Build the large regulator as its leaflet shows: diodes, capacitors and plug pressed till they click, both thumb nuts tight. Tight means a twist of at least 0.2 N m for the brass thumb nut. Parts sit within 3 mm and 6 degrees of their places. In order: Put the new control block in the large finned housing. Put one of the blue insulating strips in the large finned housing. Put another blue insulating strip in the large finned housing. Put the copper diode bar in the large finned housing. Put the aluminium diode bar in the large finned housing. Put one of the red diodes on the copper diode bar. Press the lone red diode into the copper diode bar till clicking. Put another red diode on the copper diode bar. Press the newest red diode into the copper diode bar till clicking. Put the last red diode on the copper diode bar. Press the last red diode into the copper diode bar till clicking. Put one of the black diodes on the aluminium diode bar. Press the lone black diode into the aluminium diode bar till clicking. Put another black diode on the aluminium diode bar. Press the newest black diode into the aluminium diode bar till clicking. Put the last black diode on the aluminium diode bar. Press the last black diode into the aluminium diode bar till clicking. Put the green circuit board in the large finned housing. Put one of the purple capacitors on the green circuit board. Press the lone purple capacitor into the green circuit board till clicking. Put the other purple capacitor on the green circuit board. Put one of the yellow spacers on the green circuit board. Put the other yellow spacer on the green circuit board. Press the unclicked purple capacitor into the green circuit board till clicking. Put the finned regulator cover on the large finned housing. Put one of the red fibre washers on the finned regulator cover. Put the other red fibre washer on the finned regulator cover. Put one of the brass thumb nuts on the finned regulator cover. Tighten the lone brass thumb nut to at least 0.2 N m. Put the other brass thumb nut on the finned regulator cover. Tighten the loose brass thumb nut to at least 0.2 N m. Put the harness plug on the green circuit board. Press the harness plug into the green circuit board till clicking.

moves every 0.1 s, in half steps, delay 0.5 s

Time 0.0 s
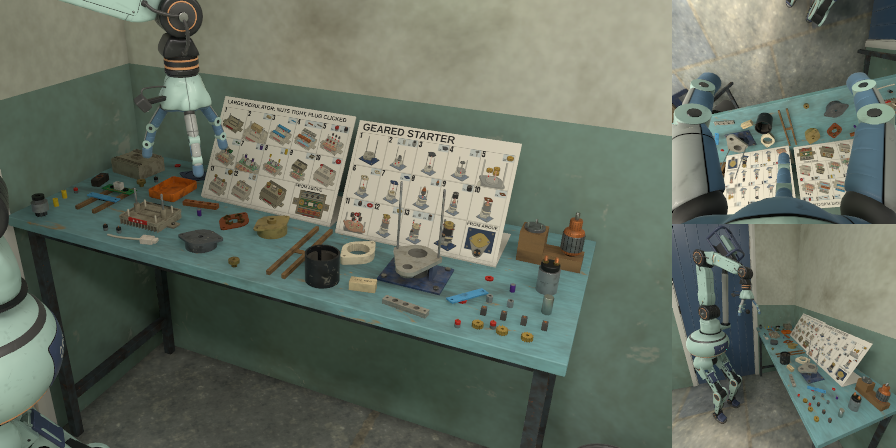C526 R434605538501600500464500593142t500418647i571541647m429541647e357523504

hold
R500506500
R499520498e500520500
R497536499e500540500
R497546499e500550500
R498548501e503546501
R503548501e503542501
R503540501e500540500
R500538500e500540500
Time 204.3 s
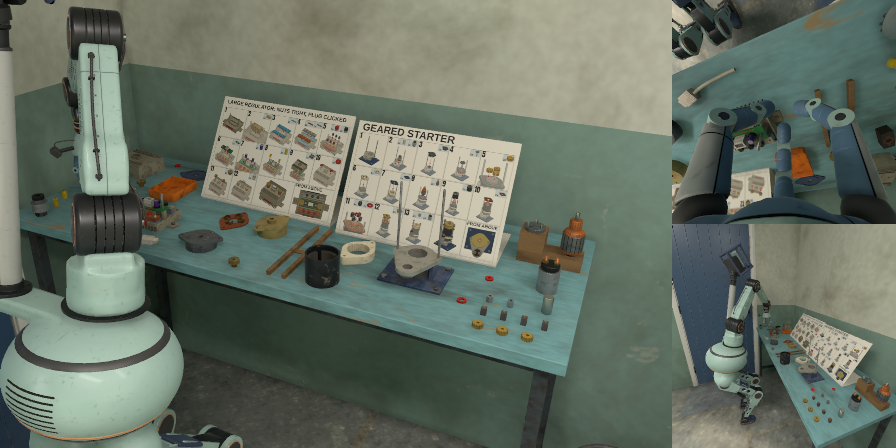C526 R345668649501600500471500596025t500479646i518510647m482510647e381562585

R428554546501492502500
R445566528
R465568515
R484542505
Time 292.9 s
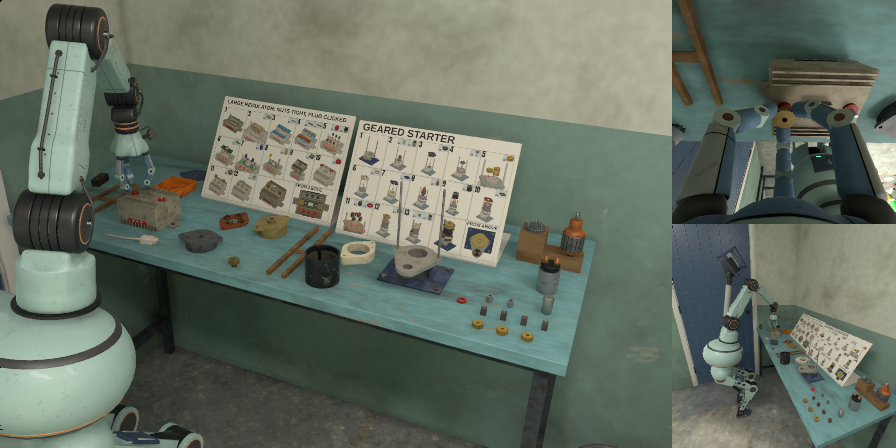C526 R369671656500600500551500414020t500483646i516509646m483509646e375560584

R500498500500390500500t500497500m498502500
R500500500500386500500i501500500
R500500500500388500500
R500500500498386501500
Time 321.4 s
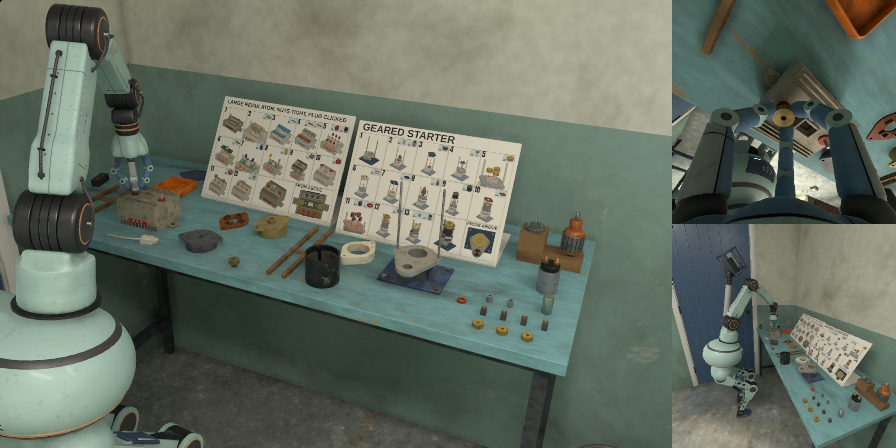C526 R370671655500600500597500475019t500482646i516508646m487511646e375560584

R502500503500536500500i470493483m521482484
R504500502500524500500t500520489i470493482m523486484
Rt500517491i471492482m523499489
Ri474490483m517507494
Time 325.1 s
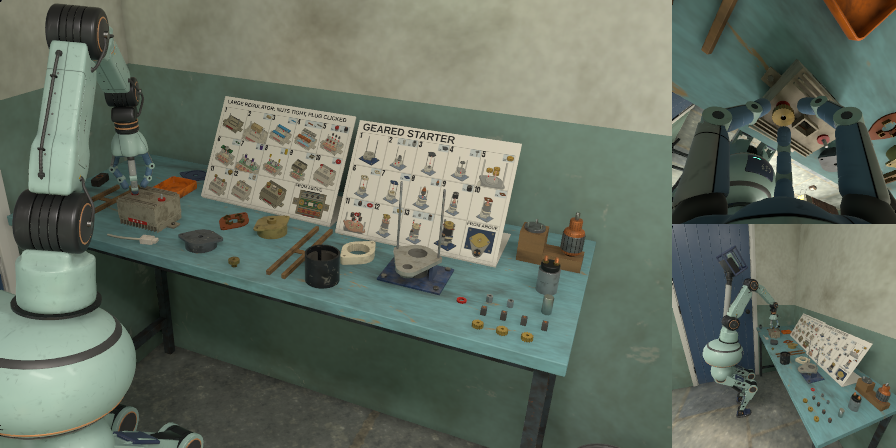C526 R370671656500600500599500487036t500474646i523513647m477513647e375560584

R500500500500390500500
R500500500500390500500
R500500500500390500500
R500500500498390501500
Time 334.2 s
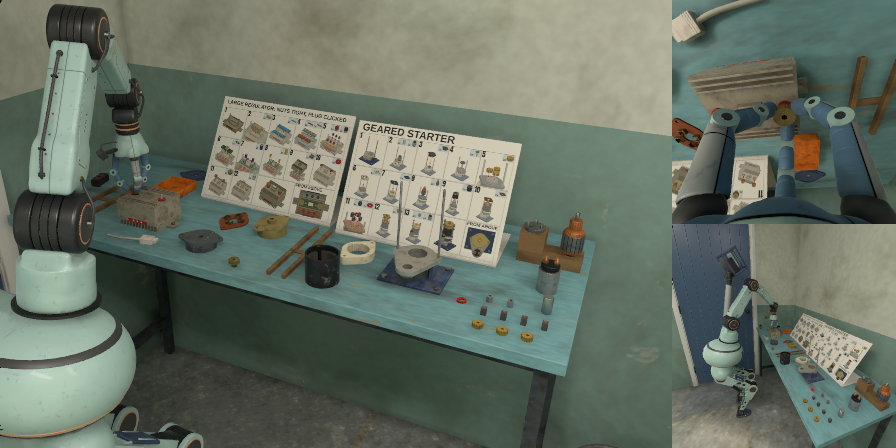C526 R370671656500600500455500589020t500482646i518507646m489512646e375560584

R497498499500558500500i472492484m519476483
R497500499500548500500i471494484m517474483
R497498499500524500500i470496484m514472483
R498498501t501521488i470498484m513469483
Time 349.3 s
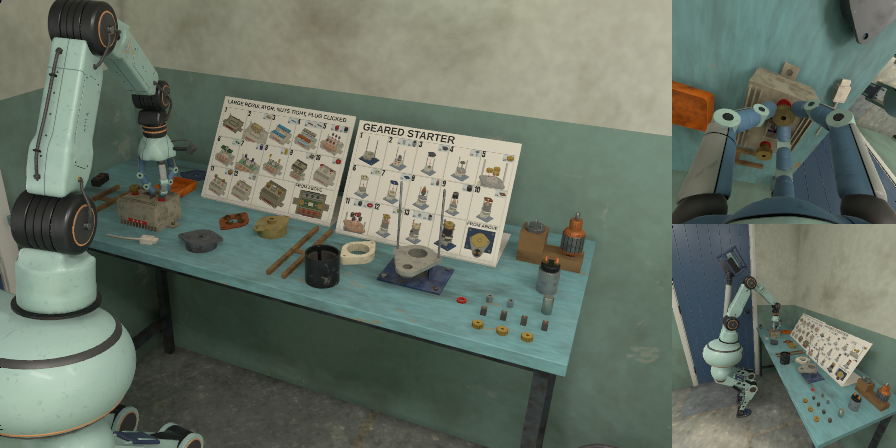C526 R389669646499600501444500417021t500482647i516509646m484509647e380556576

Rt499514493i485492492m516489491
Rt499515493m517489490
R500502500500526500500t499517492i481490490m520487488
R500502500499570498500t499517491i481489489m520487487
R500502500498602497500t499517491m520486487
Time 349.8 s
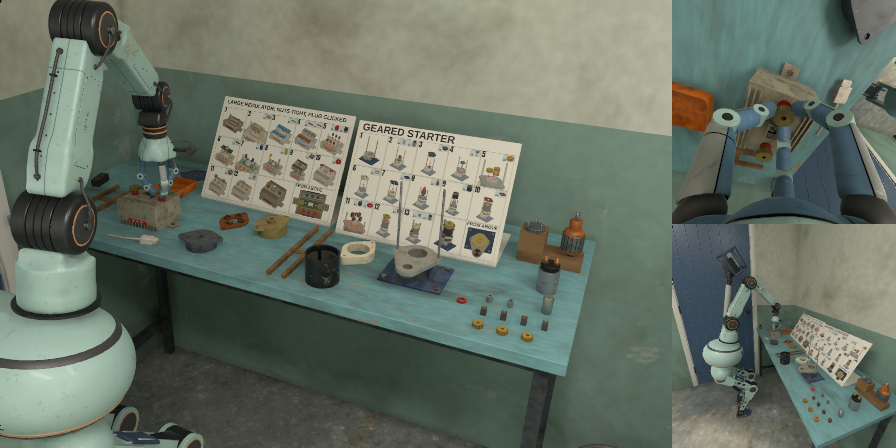C526 R389670646499600501444500417020t500482647i516509646m484509647e381556577

R501502502497610499500t499517492
R501502502500614500500t499517492
R500502500500614500500t499517492i480490489
R500500500500612500500
R500502500499612498500
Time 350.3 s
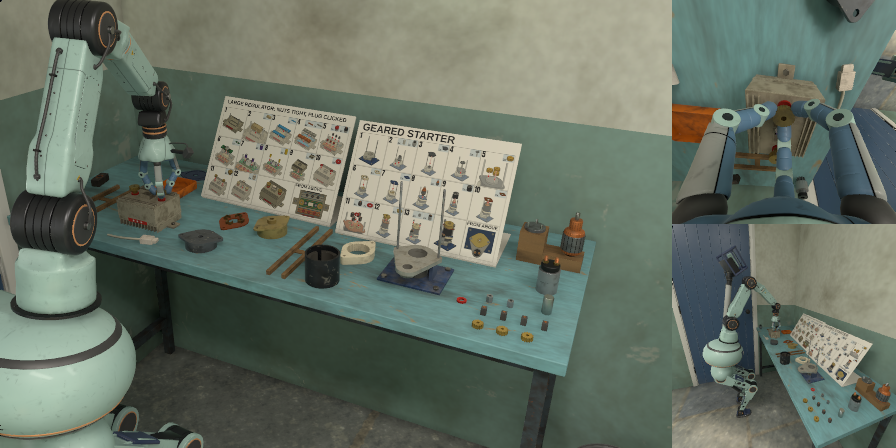C526 R389670646500600501420500440020t500482646i516509646m485509647e380556577

R500502500499612498500
R501502502500612500500
R501502502500614500500
R500500500500610500500
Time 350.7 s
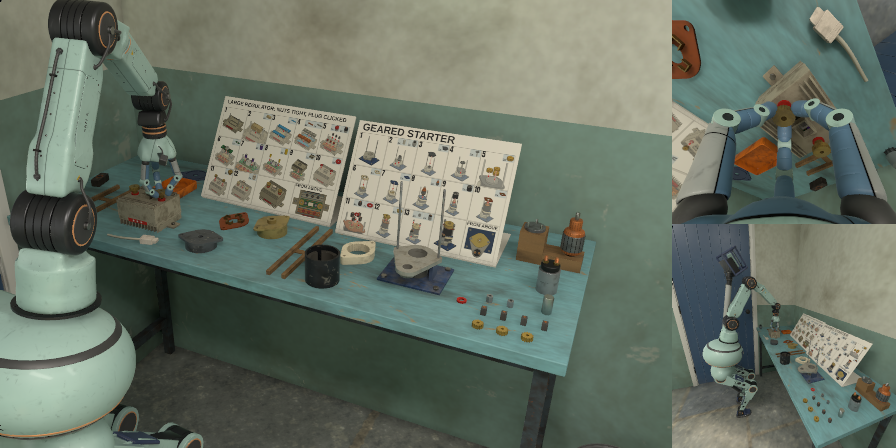C526 R389670646500600500401500510020t500483646i516509646m485509647e380556577

R500502500500612500500t499517492m519485488
R500502500500612500500
R500502500500612500500
R500502500500612500500
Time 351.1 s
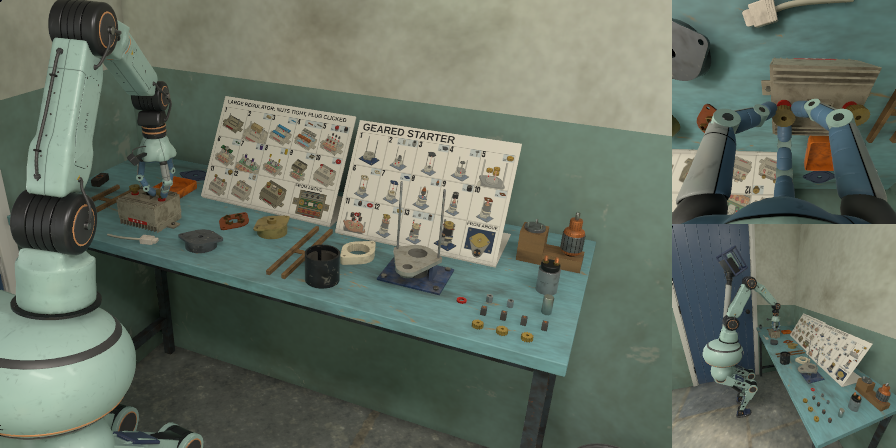C526 R389670646500600500450500587020t500482646i516509646m485509646e380556577

R500502500500612500500
R500502500499612498500
R500502500499610498500
R500502500502612499500
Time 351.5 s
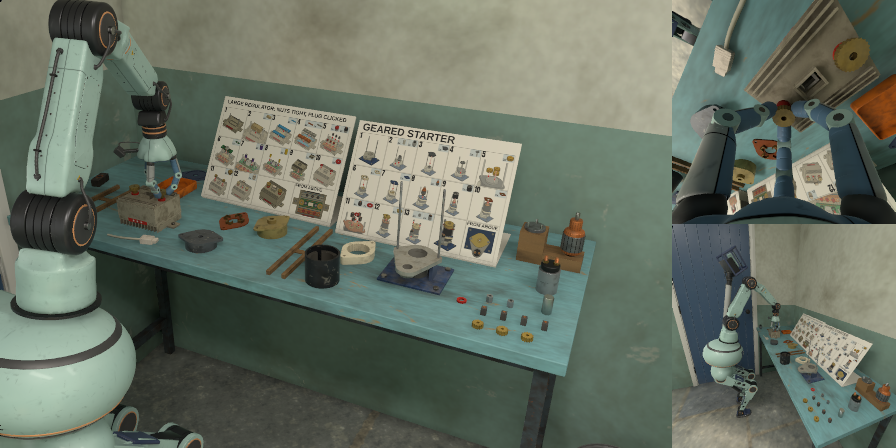C526 R389670646500600500532500595020t500482646i516509646m485509647e380556577

R502502499502614499500
R500502500500614500500
R500502500500614500500
R500502500500610500500
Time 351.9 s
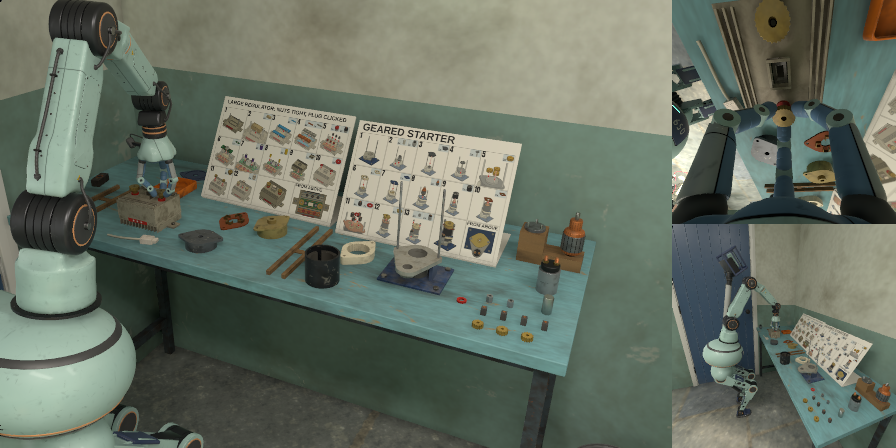C526 R389670646500600500592500540020t500482646i516509646m485509647e380557577

R500502500499612498500
R500502500499610498500
R500502500500588500500t500509496i490495495m510492494
R500500500500544500500t500499500i499500500m501500500
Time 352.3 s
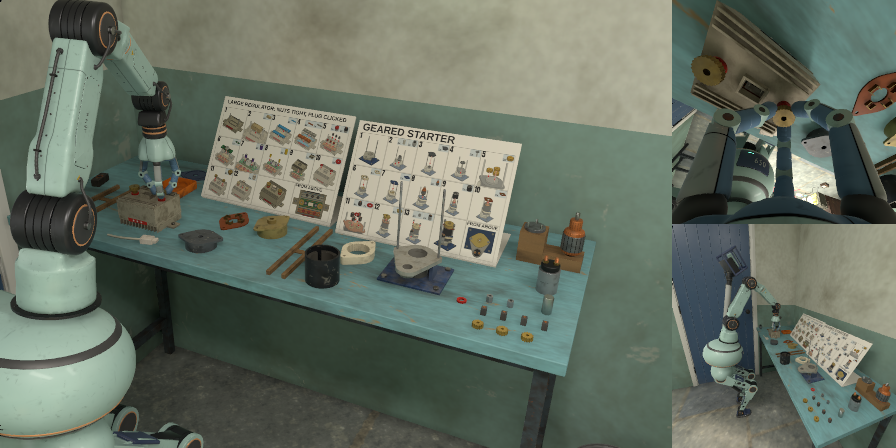C526 R389670646500600500591500458020t500483646i516509646m485509647e380557577

Rt500498500i502501500m498501500
Rt500496500i503502500m497502500
Rt500493500i506504500m493503500
R500500500t500493500i506504500m493503500
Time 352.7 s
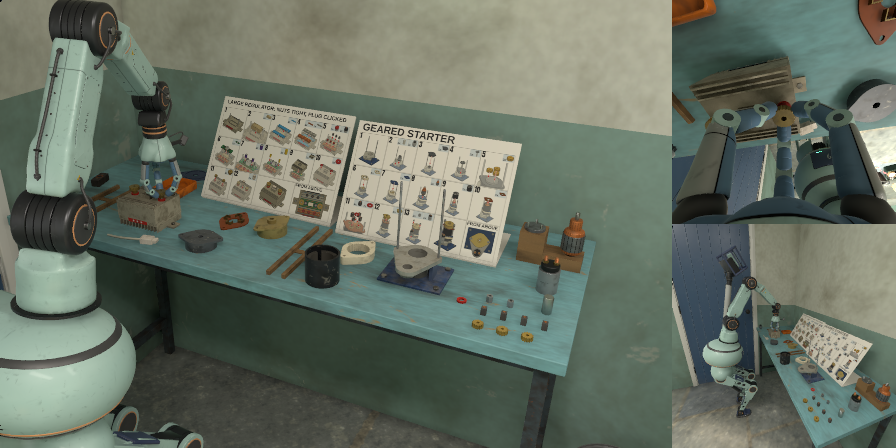C526 R389670646500600500539500408020t500483646i516509646m485509647e380557577

Rt500496500i503502500m496502500
hold
hold
hold
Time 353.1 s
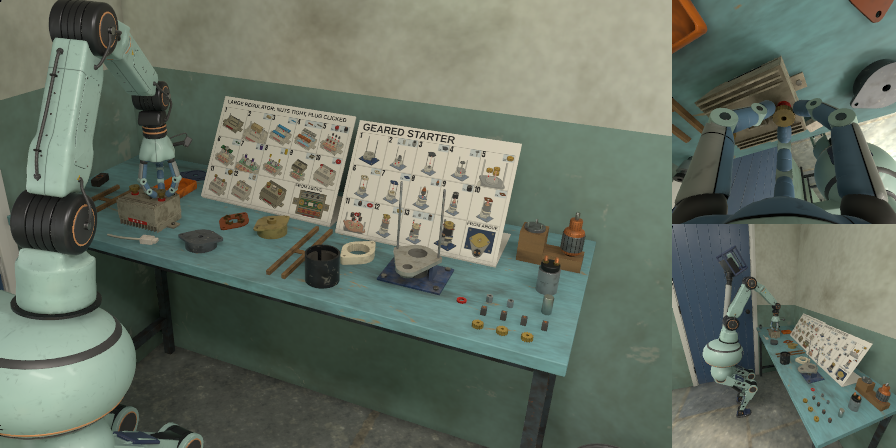C526 R389670646500600500521500402026t500479647i518511647m482511647e380557577

R500500500500474500500
R500498500500428500500
R500498500500398500500
R500498500501386502500
R500500500501384502500
R500500500500386500500
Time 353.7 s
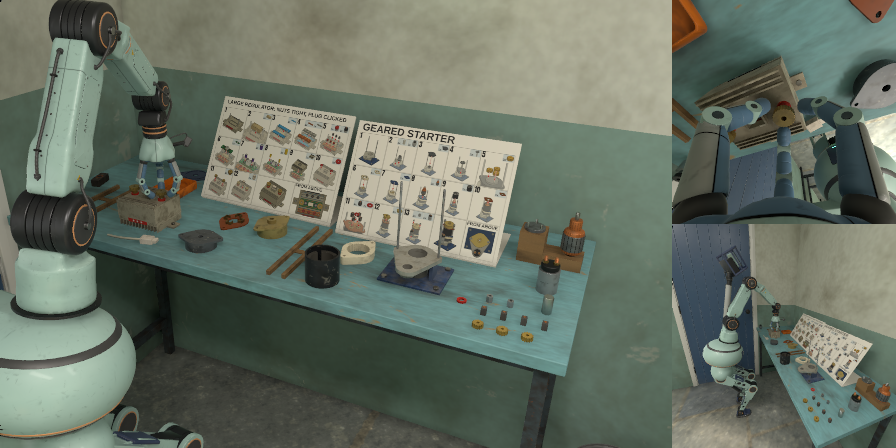C526 R389670646500600500521500402037t500474647i523513647m477513647e380557577

R500500500500384500500
R500500500500386500500
R500500500500384500500
R500500500498386501500
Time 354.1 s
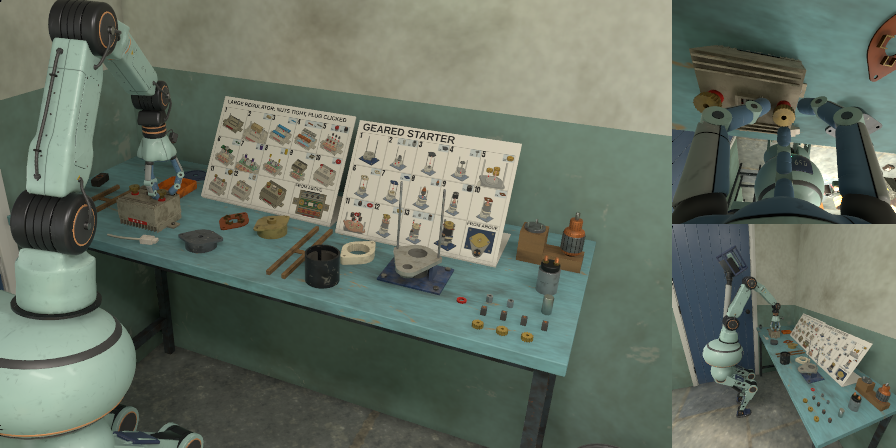C526 R389670646500600500577500437037t500474647i523513647m477513647e380556577

R500500500498386501500
R500502500501384502500
R500500500501384502500
R500500500500386500500
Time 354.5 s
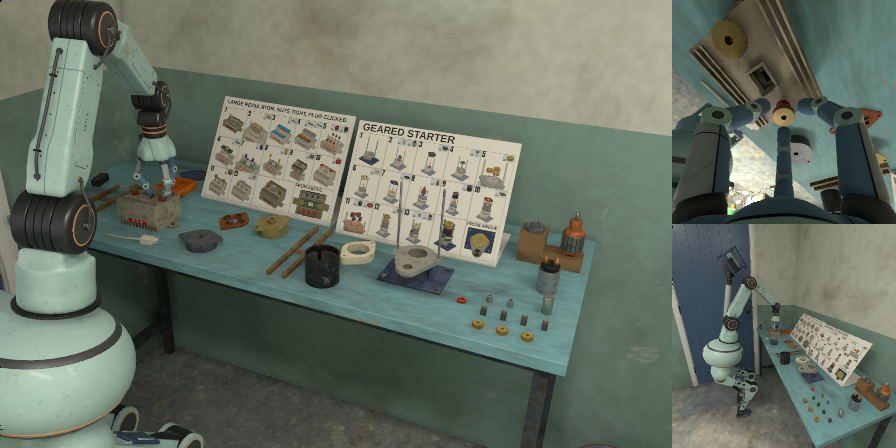C526 R389670646500600500598499518037t500474647i523513647m477513647e380556577

R501500502500386500500
R500500500498384501500
R500500500498388501500
R500500500500384500500
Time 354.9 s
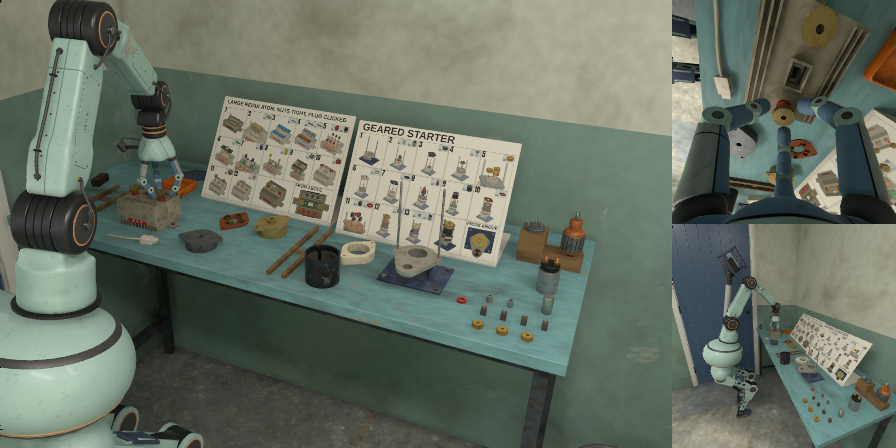C526 R389670646500600500559500580037t500474647i523513647m477513647e380556577

R500500500500386500500
R500500500500384500500
R500500500500384500500
R500500500500384500500
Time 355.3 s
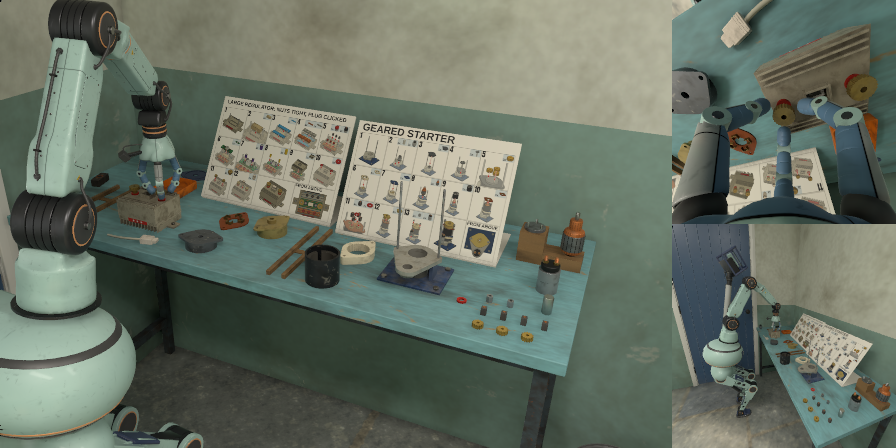C526 R390670646500600500467500594037t500474647i523513647m477513647e380556577

R500500500500386500500
R500500500501386502500
R500502500501386502500t500505500i496497500m505497500
R500502500500386500500
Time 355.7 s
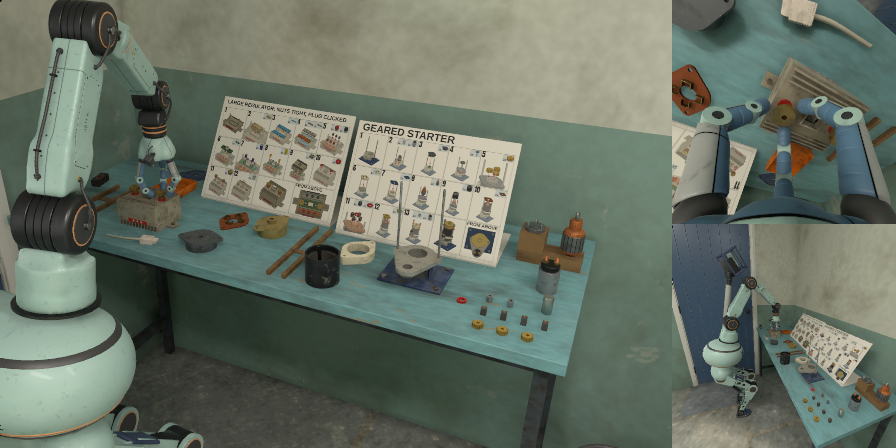C526 R390670646500600500407500536037t500474647i523513647m477513647e380556577

R500504500500410500500t500505500i496497500m505497500
R500502500500456500500t500505500i495498500m505497500
R500500500500488500500t500505500i495498500m505497500
Rt500505500i495498500m506497499
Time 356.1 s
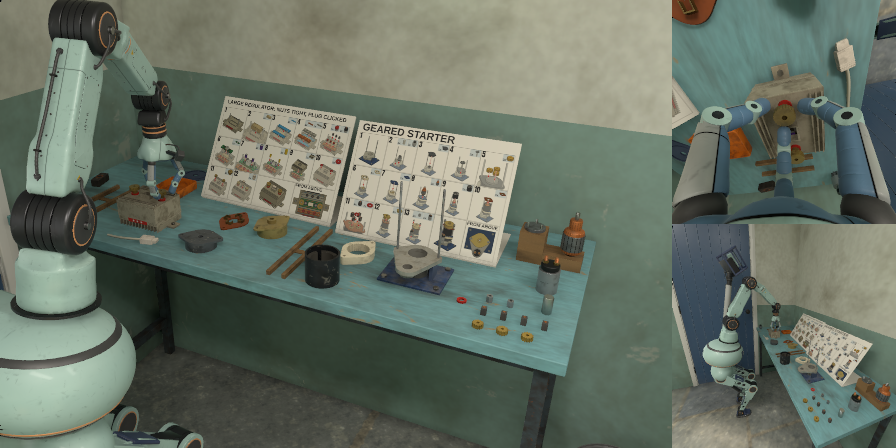C526 R389670646500600500412500452037t500474647i523513647m477513647e380556577

Rt500503498i495497498m506497497
R500500500500528500500t500509495i488493493m513493492
R500500500500572500500t500515492i481489488m520488488
R500500500500604500500t500516492i479489487m521487487
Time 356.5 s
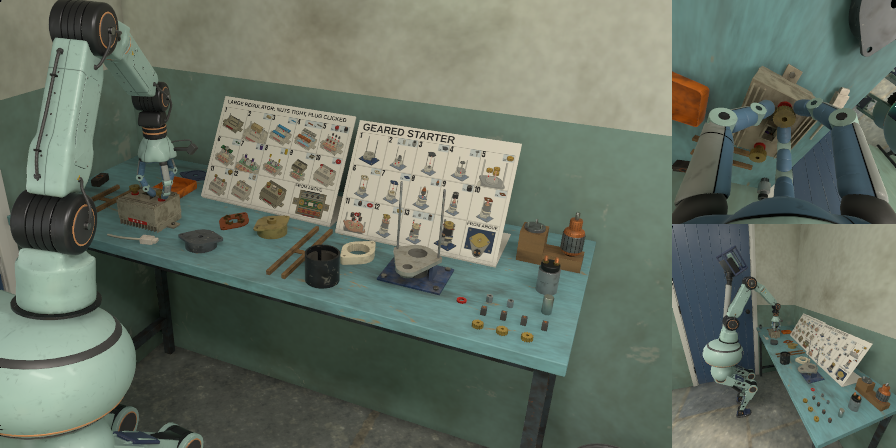C526 R390671646500600500456500410025t500480647i518510647m482510647e380557577

R500500500500616500500i479491488
R500498500499614498500
R500498500499616498500
R500498500500616500500m520487487
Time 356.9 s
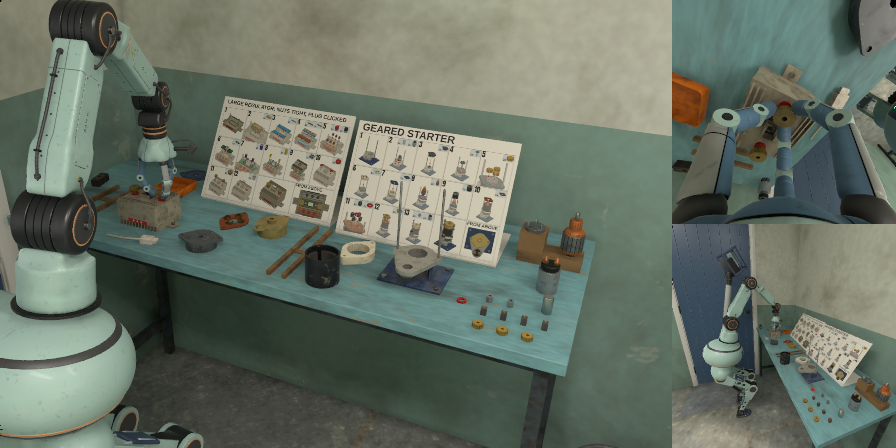C526 R389671646500600500450500414021t500482647i517509647m484510647e380557577

R500498500500614500500
R500498500500614500500
R500498500499614498500
R500498500499616498500
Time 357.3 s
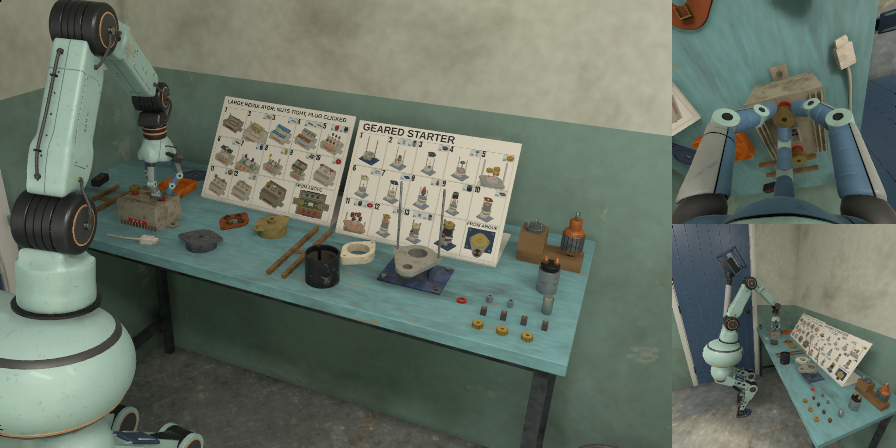C526 R390671646500600500406500467020t500483646i516508646m485510647e380557577

R501498502500616500500i479492488
R501498502502614499500
R500498500502616499500
R501498502500614500500i478493488m519486488
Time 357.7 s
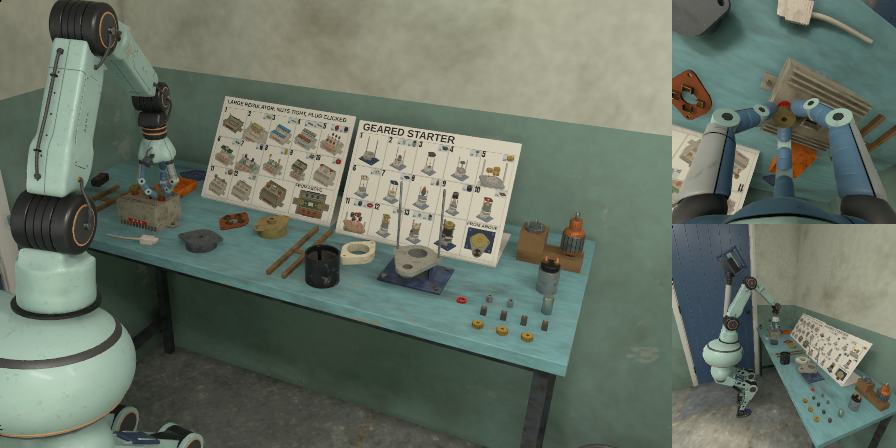C526 R389671646500600500419500559020t500483646i516508646m485509647e380557577

R501498502500614500500
R500498500500614500500
R502498499500616500500
R503498501500616500500
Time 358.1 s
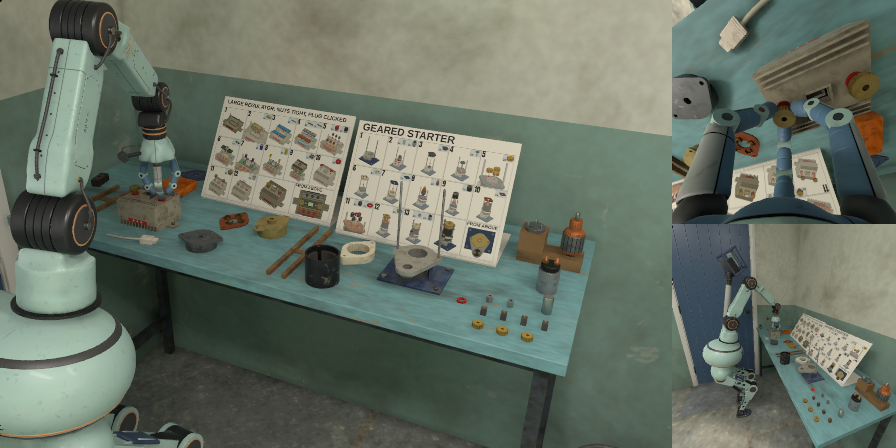C526 R389671646500600500482500598020t500482646i517508646m485509646e380557577

R502498499499616498500
R502498499499614498500
R502500499502614499500
R502498499502616499500
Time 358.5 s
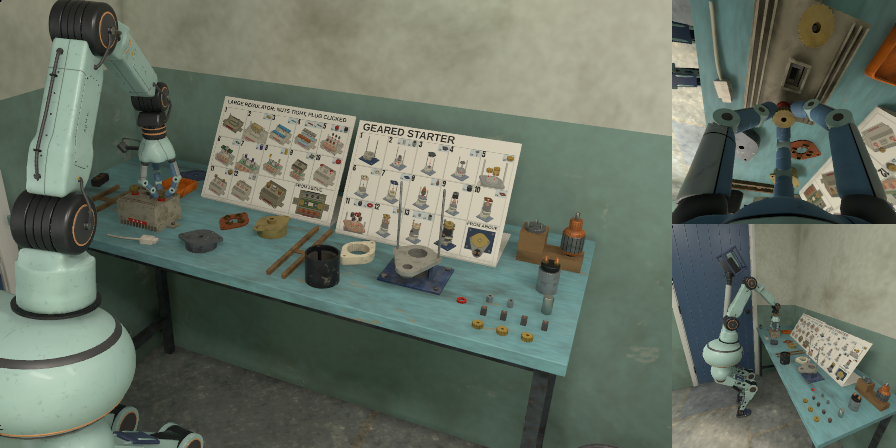C526 R389671646500600500571500570020t500482646i515509646m484508647e380557577

R501498497500618500500
R500500500500616500500i480492489m521488487
R499498498499616498500
R499498498499588498500t500508496i490496495m511494494
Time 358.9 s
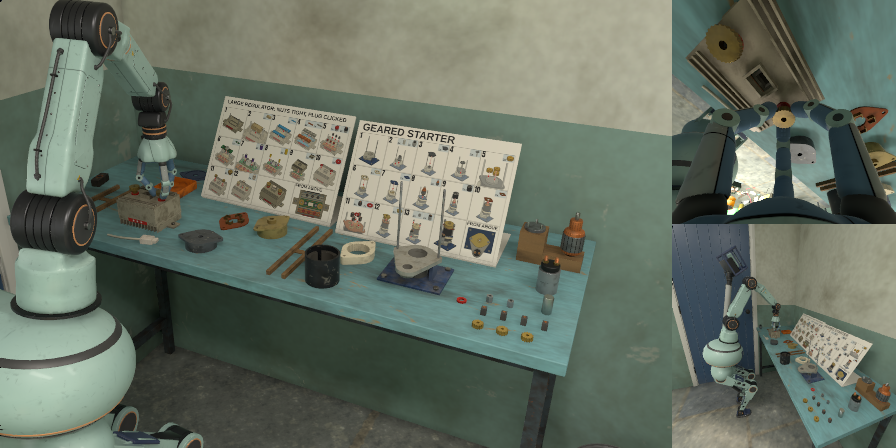C526 R389671646500600500600500492020t500482646i515509646m484508647e380557578

R500498500500542500500t500499500i499500500m500499500
R500496500500512500500t500498500i502501500m498501500
Rt500496500i503502500m497501500
Rt500493500i505504500m494503500
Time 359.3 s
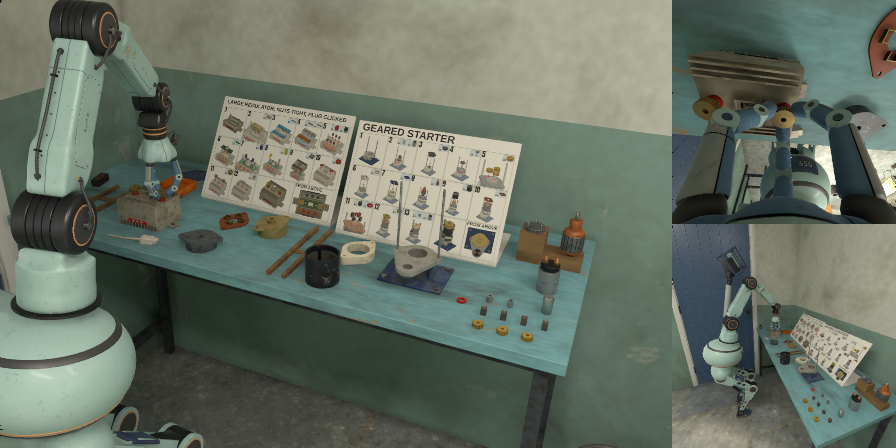C526 R390671646500600500557500418020t500482646i515509646m483508647e381557578

Ri505504500m495503499
Rt500496500i504502500
Rt500499500m499501500
Rm500501500
